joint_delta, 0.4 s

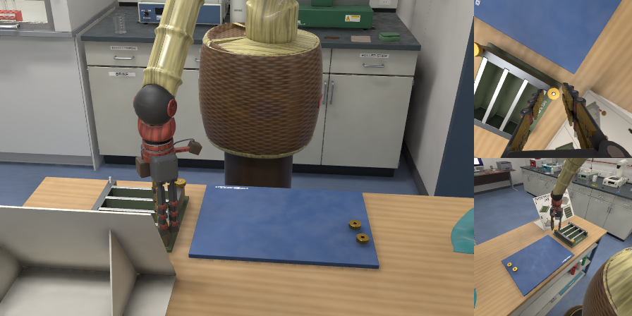R joints 95 49 29 64 0 38 40, -35 -687 77, 0 0 -100, 71 -71 -1, 42. Torso joints 421. Base. Camera 407 -1542 749, -27 84 -48, 95 30 0

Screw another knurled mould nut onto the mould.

R456438522558501481443504 B500500500
